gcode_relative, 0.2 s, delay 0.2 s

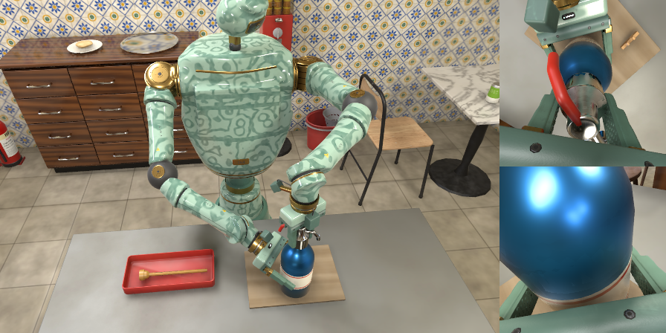R 566 130 79, 52 77 -37, 83 -56 0, 91. L 565 127 227, 2 1 -100, -48 88 0, 45. Base. Camera 1180 -52 991, -77 6 -64, 9 100 -1

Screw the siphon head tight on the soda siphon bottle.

T1 G91 G1 X0.0 Y0.0 Z0.0 A0.0 B0.0 C0.0 S81.1
T2 G91 G1 X0.0 Y-0.5 Z-0.1 A0.2 B0.4 C-21.8 S34.9
